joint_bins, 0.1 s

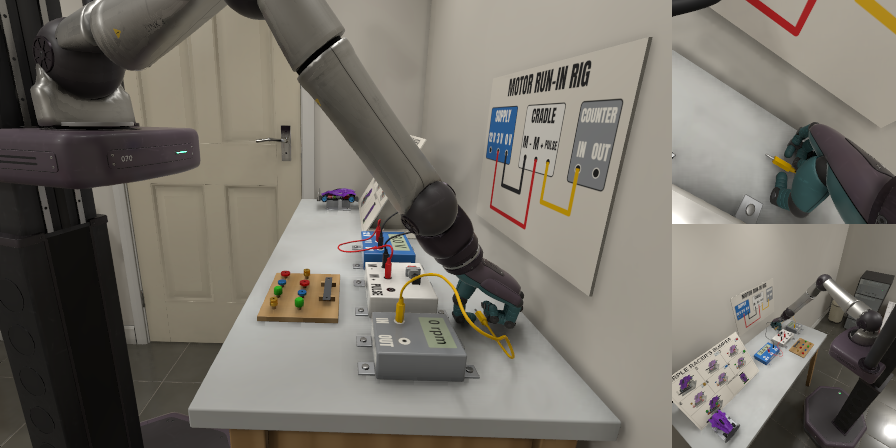R joints 9 77 19 69 41 3 -65, 701 100 -5, -3 12 -99, 96 29 0, 12, tips 17 28 106, 18 66 108, 7 43 74, -10 40 66, -21 39 59. Torso joints 781. Base. Camera 628 -470 315, -28 92 -28, 95 30 1

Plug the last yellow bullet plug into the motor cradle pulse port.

128 128 128 128 128 128 128 33 128 128 128 128 128 128 128 128 128 128 128 128 128 128 128 128 128 128 128
